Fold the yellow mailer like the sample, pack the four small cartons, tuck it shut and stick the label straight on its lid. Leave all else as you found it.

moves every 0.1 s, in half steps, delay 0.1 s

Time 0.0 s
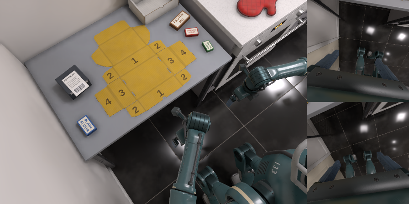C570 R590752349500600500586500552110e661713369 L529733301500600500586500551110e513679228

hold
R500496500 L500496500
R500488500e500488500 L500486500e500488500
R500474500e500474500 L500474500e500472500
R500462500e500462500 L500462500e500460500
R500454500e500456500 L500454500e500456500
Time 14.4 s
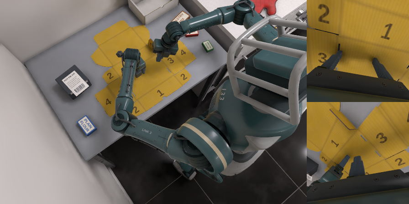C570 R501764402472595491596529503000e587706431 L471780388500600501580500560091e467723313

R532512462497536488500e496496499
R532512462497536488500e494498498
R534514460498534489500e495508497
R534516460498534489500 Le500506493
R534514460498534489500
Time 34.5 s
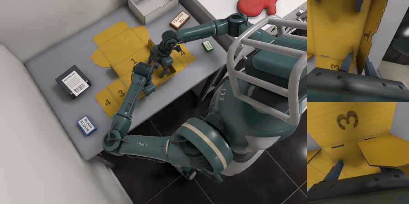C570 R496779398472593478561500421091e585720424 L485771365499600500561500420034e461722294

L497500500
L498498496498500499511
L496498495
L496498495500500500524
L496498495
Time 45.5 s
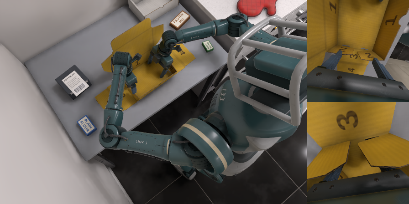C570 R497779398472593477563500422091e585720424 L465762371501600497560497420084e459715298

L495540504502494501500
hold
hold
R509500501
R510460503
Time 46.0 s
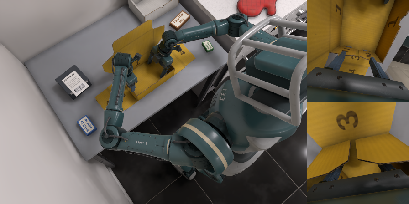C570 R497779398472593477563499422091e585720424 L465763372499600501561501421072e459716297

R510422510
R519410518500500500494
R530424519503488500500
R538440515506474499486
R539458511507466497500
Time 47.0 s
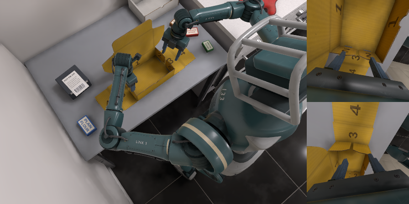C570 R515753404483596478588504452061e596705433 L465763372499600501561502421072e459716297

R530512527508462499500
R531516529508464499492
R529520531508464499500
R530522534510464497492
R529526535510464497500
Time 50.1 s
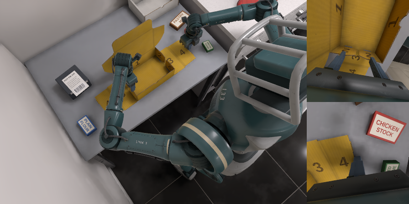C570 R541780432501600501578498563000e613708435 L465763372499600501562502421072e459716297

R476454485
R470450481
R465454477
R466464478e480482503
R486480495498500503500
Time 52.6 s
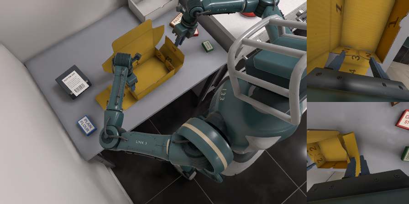C570 R522750417477596482575529560018e609702436 L465763372499600501562502421072e459716297

R463498476500502500535
R465508477
R464514479498500499528
R462524478
R460536476500500500500
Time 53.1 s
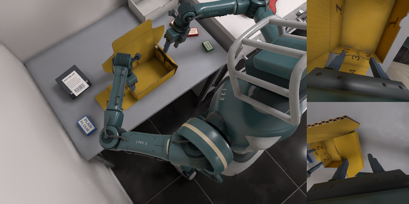C570 R513749410477596482575529559063e599702435 L465763372499600501562502421072e459716297

R462552478505502503500
R466562483510504507490
R470564493520506510500e480516490
R474558501530508509485
R481546509535508506500
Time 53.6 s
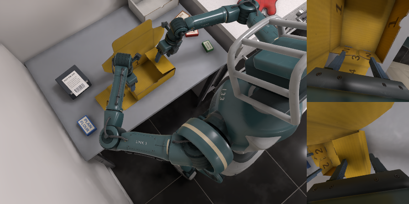C570 R504762404472595490575529559063e591707432 L465763372499600501562502421072e459716297

R487540515536506501493
R490536517538504498500
R488536516538502498490
R490534520534502497500
R490530517527502500490
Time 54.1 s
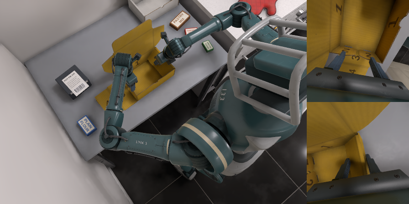C570 R502771407470592525578508562042e584709429 L465763372499600501562502422072e459716297

R496524516516502499486
R499516509504500501490
R500514507500500500490
R503514510498500499490
R506516512500500497490
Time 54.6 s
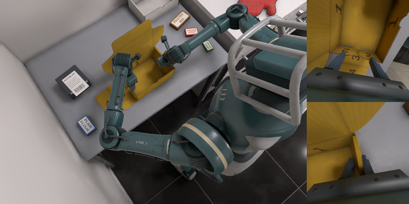C570 R502774410470588537578501562025e582709427 L464763372499600501562502422072e459716297

R508518513501500496490
R508518513502502494490
R506518512503502492490
R506518512504502491490
R506518512504502491490
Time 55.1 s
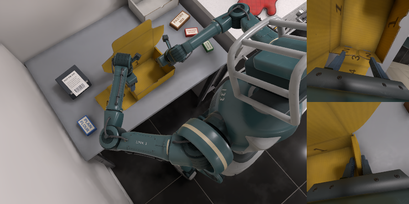C570 R503774410467588535578504563020e584710428 L464763372499600501562501422072e459716297

R506520512503502492506
R503526512503500492500
R502536514
R502544514501500491500
R502550514501500491506
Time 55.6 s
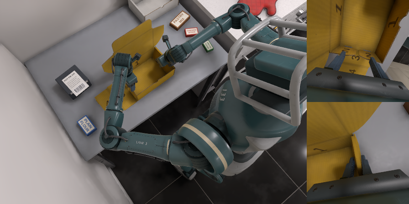C570 R503774410467587536578503563021e583710428 L465763372499600501562502422072e459716297

R505556513
R506558512497500493506
hold
R509546511499500492506
hold
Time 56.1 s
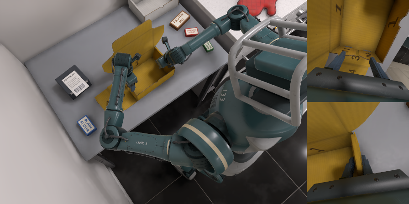C570 R502777411467587537577503563023e583711427 L465763372499600501562501422072e459716297

hold
R509530511499502492490
R509518511
R507506510
R506496509500500493490
R504494508502498494491
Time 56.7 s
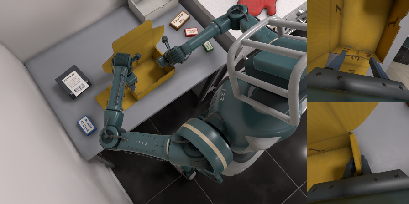C570 R503777411468588536578502563018e583711428 L465763372499600501562501422072e459716297

R501496506502498497493
R499500504501500498494
R498500503500500500495
R498502503500500500497
R498510503
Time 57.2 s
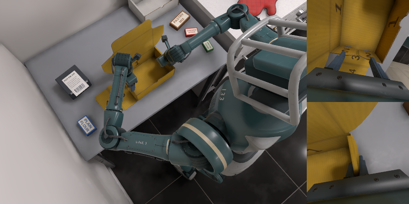C570 R504777412471588537578500563008e583710428 L464763372499600501562501422072e459716297

R498518503
R498524503
R498530503
R498538503
R498544503
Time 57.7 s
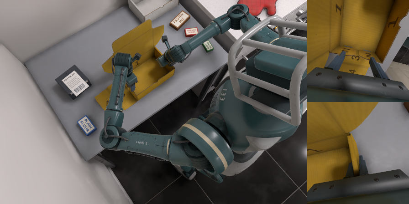C570 R504777412470588536578500563009e583710428 L465763372499600501562501422072e459716297

R498544503500500500504
hold
hold
hold
hold
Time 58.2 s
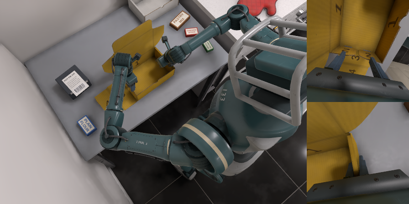C570 R503778412470588537578500563009e583711427 L465763372499600501562501422072e459716297

hold
hold
R499528502498500499490 L498508499495500497508
R499516502 L497482498495498497500
R499514502 L484474491498484499497
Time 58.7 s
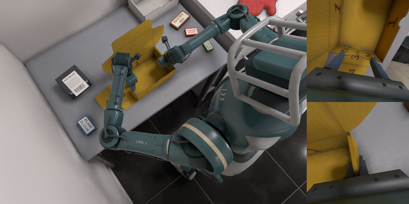C570 R503778412470588537578500563009e583711428 L465762372500600499562499422080e459716298

L474476484500470500486
L471488479500464500500
L469494478500464500491
L471500479500464500500
L470504481500464500493
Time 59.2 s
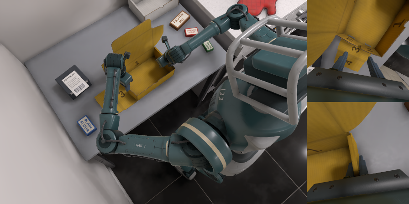C570 R503778412470588537578500563009e583710428 L458757366501600499582499442059e457714293

L470510481500464500500
L471512479500464500493
L471514479500464500500e497496476
L471516479500464500494
L470518481500464500500
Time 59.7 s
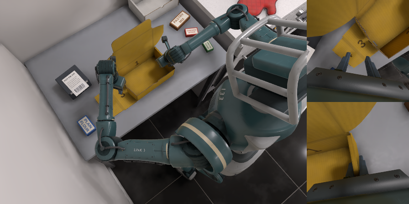C570 R503778412470588537578500563009e583710428 L450760361501600500596499473040e457714287

L471518479499464502493
L471518479499464502500
L470520481500464500493
L470520481500464500500
L472520480500464500493
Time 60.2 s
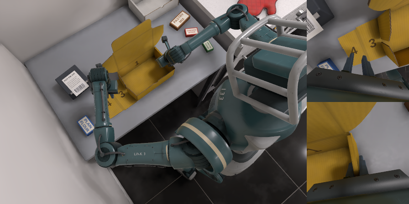C570 R503778412470588537578500563009e583710428 L442764355501600500600499507024e457715282

L472520480500464500500
L471522479500462500493
L471520479499464502500
L471520479499464502497
L471520482500464500500
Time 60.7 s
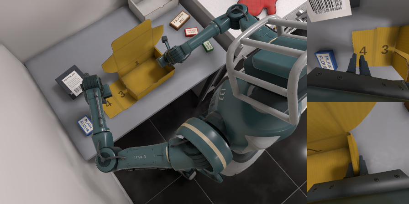C570 R503778412470588537578500563009e583710428 L435769349500600500591500540006e458716278

L471524482500466500495
L477538484500472500500
L485552490500480500500
L494550495500490500500
L499536502
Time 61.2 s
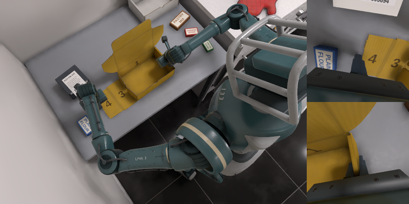C570 R503778412470588537578500563009e583710428 L429779345501600500578500563000e459719277

L500520503
hold
L500508500500500500500
hold
L502508501
R500522500 L510506507
R502528501 L518504513
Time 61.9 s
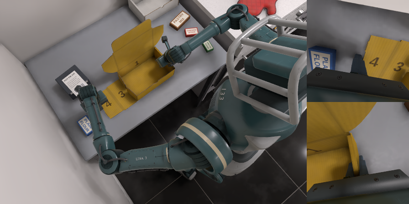C570 R503778412470588537578500563009e583710428 L429781345500600501577500563000e459720277

R502530501 L516504512
hold
L505504506
hold
L505502506
L505498506
L507490507
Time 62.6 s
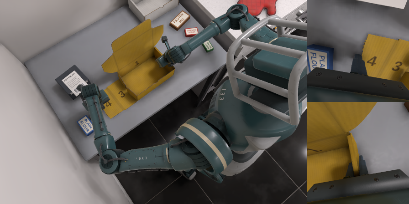C570 R503778412470588537578500563009e583710428 L431781346499600500577501563000e460721277

L507474510
L511462513
L516454519
L523450524e491482509
L527454527
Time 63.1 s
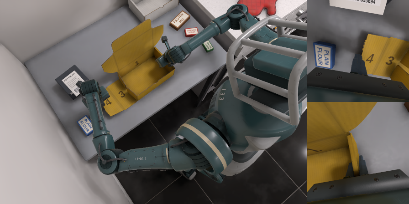C570 R503778412470588537578500563009e583710428 L433772347499600500577501563000e459719277

L526464526
L507480510
L483496493
L465526477
L461552472
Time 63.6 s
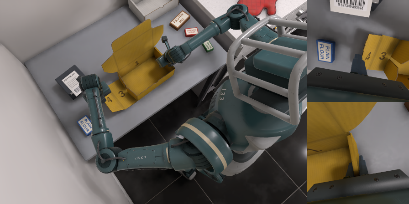C570 R503778412470588537578500563009e583710428 L434766349500600500578500563000e457716278

L471570479
L487574493
L505550506
L512516514
L512484514
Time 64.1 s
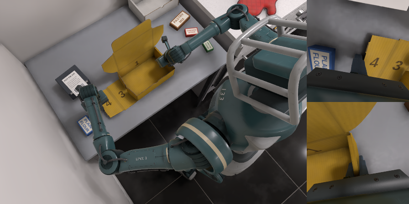C570 R503778412470588537578500563009e583710428 L430781346500600501578500563000e459720276

L509462511
L514446515503500495500
L518438520507500490500
L523436524510500485500
L527436527512500484500
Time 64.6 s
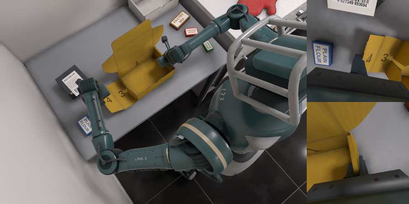C570 R503778412470588537578500563009e583710428 L435768349504600504578494563000e458718277

L532440531517500480500e494488501
L539446538518500478510e495490504
R502530501500500497500 L544458541514500481509
L549468545509500487526
L544476541505500494500
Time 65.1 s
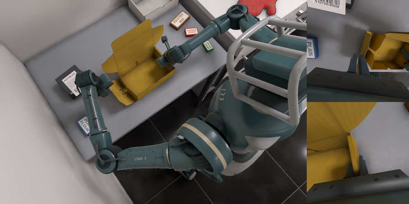C570 R503778412470588537578500563009e583710428 L445753358521596517575473561008e457715278

L538482537502500497533
L533490533
L531498529500500500533
L529506528
L529514528498500499526
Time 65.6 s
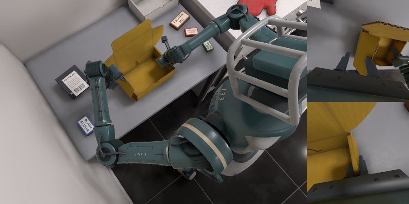C570 R503778412470588537578500563009e583710428 L456749366522596519575471560051e457716285

L531524529
L532536531500498500509
L528552530505498503500
L522562528509496509490
L513564527512494518500
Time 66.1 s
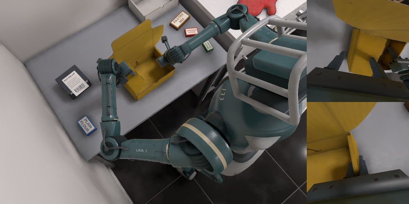C570 R503778412470588537578500563009e583710428 L464757374521595522574470560074e460721289

L504558525516492526486
L494548518514492532500
L486540512510494537493
L483536510508496537500
L485536511506496536490
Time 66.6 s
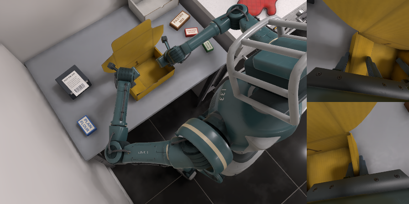C570 R503778412470588537578500563009e583710428 L465769378493594533577484562049e463727286

L480536510506496533500
L482532512505498528485
L484524506501500516500
L489516502502502504481
R500530500 L491514499500500500500
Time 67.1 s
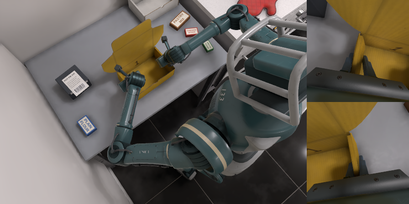C570 R503778412470588537578500563009e583710428 L461774379470588537578500563028e465730285

L488516496497498500490
L485516494496498502490
L483518493496498502490
L483518493495498504490
L485518494494498505490
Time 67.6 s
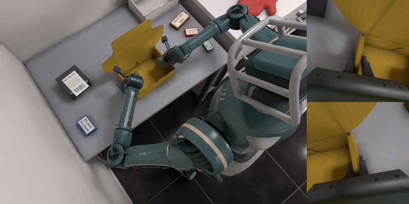C570 R503778412470588537578500563009e583710427 L460774379473588539578496563020e464730283

L486518495492498504490
L486518495492498504490
L486520495494498505491
L488520496494498505492
L490520497493500503493
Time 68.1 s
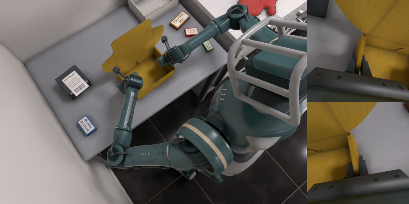C570 R503778412470588537578500563009e583710427 L459774378472587539578497563012e464730283

L491518499493500503494
L493518500494498501495
hold
L493520500497498498497
L493528503
L493536503e502502504
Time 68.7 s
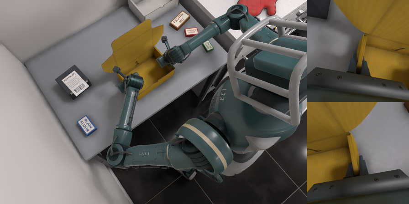C570 R503778412470588537578500563009e583710428 L459774378470588538578500563009e464729283

L493544503496500499504
L493552503
L493556503497498498504
L494558501
L496548499
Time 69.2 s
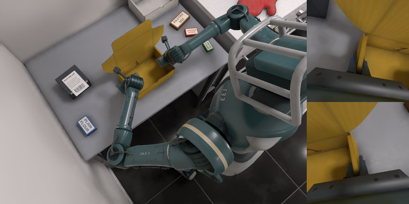C570 R503778412470588537578500563009e583710427 L459777378470587538578500562010e464730283

hold
hold
hold
R500526500498500499510 L496540499497498498510
R500520500498500499523 L496536499497498498523
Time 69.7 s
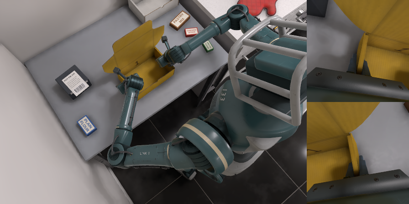C570 R503778412470588537578500563009e583710427 L459777378470587538578500562009e465730283

R502508501 L496524499
R500488503 L494508501
R499452502 L493474503
R499416502502502501503 L493434503
R513406507497508500500 L497406500502500501500
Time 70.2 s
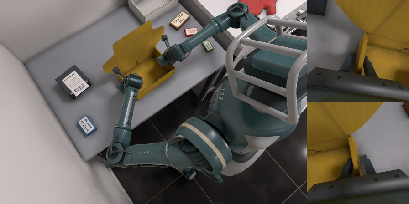C570 R503774412471589536578500563032e583708429 L458776378471589536578500563032e464729284

R531416515493516500508 L493406493498500499508
R560442533487534501500 L472428467492500494500
R581470551482550502509 L451454438488500489514
R582490571477558501500 L438478421485498487500e483458441
R567504585476560500509 L436498417483498486508
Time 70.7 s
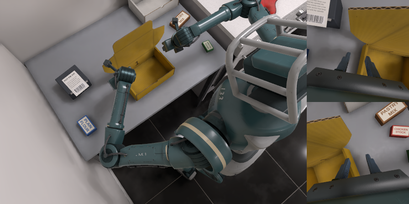C570 R515755419478591534590506542051e594699434 L453756371474591532578500563048e459720280

R546516597476560500500 L433512418483498486500
R533522602478560499508 L435520416483500486508
R521524604478558499500 L435524416483500486500
R517526603478556499508 L436526417482498487508
R514528604480554500500 L438528418482498487500
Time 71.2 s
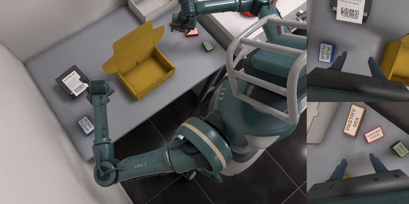C570 R527758445495598520599508486068e605700436 L435758348487598517577499564065e458712266

R511526601480552500507 L438528418483498486508
R511526594482548502500 L442526424485498487500
R509524587484546501500 L446524432485500490500
R506518563487534501500 L460516449490500493500
R502508528494516501500 L482508477495500497500
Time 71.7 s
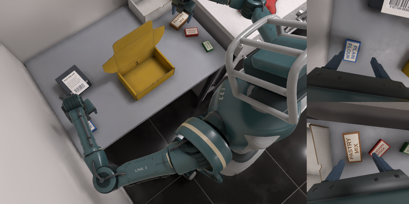C570 R530765471500600502581501441083e596703434 L419765328499600502576500565081e458710262

L496502495
R502500501
hold
hold
R500500500
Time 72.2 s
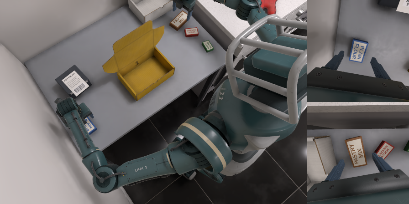C570 R530766475500600500576500435083e593703433 L416766325500600500576500565081e458710262

R501500498 L503498500
hold
hold
hold
R499534502500500500497 L500534500500500500497
R499566502 L500566500
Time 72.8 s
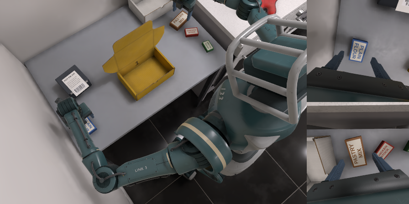C570 R530766475500600500576500435083e593703433 L417766325500600500576500565081e458710262

R499574502 L499574502500502500497
R499556502501500498497 L500558500500502500497e503512507
R500532500 L503532500
R500512500500500500497 L500510500502500501497
hold
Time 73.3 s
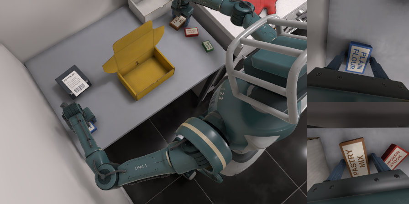C570 R530781475501600500576499435077e588709430 L417780325501600500577499564075e459714264

R500498500502500501497 L500500500499500502497
hold
R500500500500500500497 L500500500500500500497
L500500500
R498500499500500500497 L500500500500500500497
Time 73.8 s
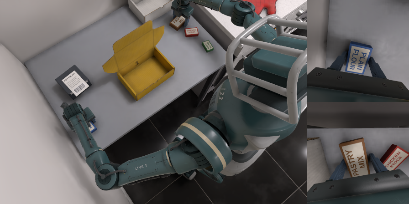C570 R530781475500600500576500435068e589709430 L417780325500600500577500564066e459714263

hold
R502500501500500500497 L500500500500500500497
hold
R500500500500500500497 L500500500500500500497
hold
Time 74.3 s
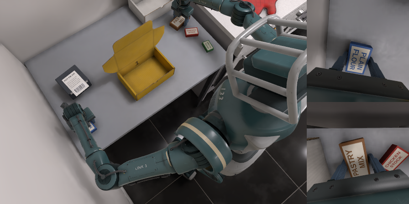C570 R530781475500600500576500435062e588709430 L417780325500600500577500564060e459714263

R500500500500500500497 L500500500500500500497
hold
R500500500500500500497 L500500500500500500497
hold
R500496500500500500497 L500496500500500500497
R500476500 L500478500
